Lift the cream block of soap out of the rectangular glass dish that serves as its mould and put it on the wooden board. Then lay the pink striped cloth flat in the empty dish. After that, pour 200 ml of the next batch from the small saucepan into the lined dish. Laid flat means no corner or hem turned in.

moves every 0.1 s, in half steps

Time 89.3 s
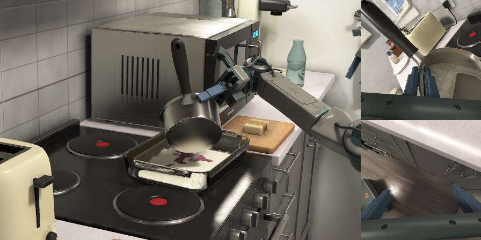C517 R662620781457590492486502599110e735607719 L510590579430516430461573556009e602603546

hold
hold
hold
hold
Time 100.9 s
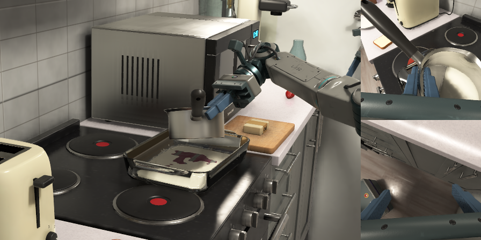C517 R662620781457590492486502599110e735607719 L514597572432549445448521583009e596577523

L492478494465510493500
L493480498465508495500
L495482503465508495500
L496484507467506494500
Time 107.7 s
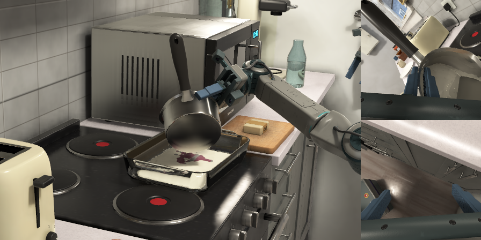C517 R662620781457590492486502599110e735607719 L509589581430510429462579548009e603606551

hold
hold
hold
hold
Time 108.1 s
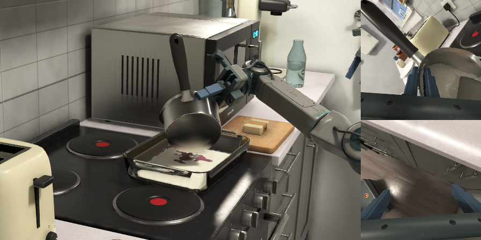C517 R662620781457590492486502599110e735607719 L509589581430510429462579548009e603606551

hold
hold
hold
hold
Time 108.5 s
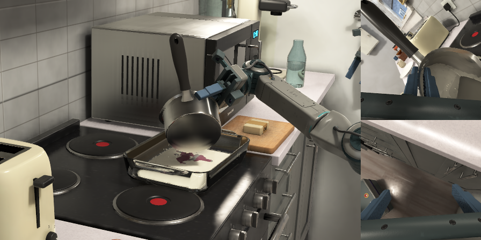C517 R662620781457590492486502599110e735607719 L509589581430510429462579548009e603606551

hold
hold
hold
L504494499501500502500
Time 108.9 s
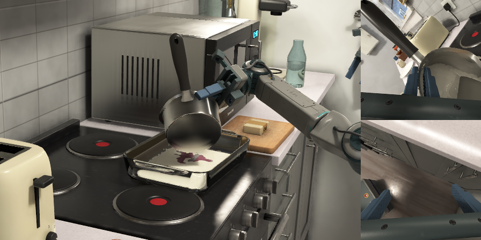C517 R662620781457590492486502599110e735607719 L509589581430510429462579548009e603606551

L505494497505500503500
L506496492511500503500
L509500487519498503500
L511502480528498505500
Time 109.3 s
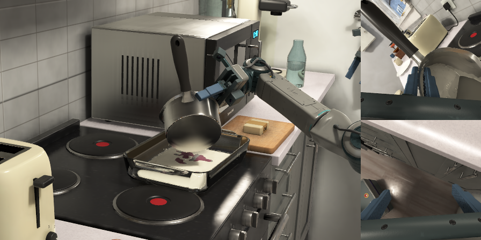C517 R662620781457590492486503599110e735607719 L510590580430514430461575554009e602604550

L513504478533496506500
L512504476537498507500
L512506476537496507500
L510504477539496506500
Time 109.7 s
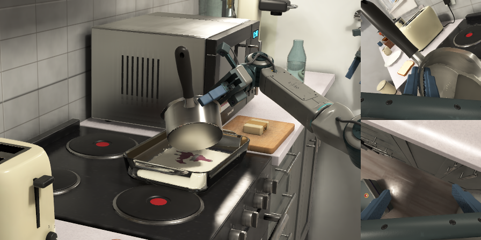C517 R662620781457590492486503599110e735607719 L511592576431526433458561567009e600599542

L510504477539496506500
L510504477539496508500
L511504480537496509500
L512504482537496509500
